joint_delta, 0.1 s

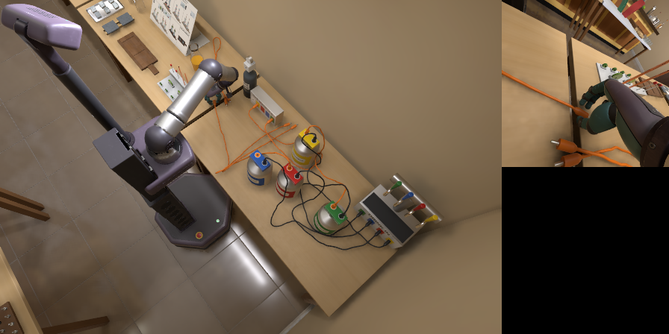R joints -15 79 12 65 19 62 -143, 463 258 806, 0 2 -100, -87 50 1, 22, tips 15 29 125, 24 66 125, 6 66 125, -10 40 66, -21 39 59. Torso joints 813. Base. Camera 5 -672 2332, 22 29 -93, 78 -63 -1

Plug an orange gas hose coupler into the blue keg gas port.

R500514501493499491495499t500500500m500499500r500500500l500501500 B500500500
